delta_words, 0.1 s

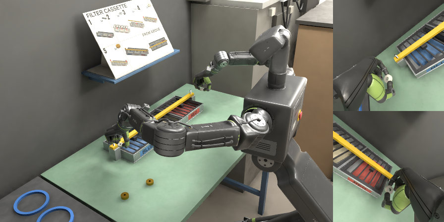R 155 782 1645, 0 100 0, -81 0 59, 10, tips 17 28 106, 18 63 107, 6 44 68, -10 41 60, -21 40 55. L -230 788 1152, 1 100 -1, 80 -1 -60, 9, tips 18 -29 107, 18 -62 108, 6 -44 64, -10 -42 57, -22 -42 52. Base. Camera 915, -2 48 88, 100 5 0

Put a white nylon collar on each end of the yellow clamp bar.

R near 1 tipaway 0 close 3t500501499i500497499m500500500r500500500l500500500 L right 0 tipaway 0 close 9t498498499i501505498m500500501r500500500l500500500 B544478501
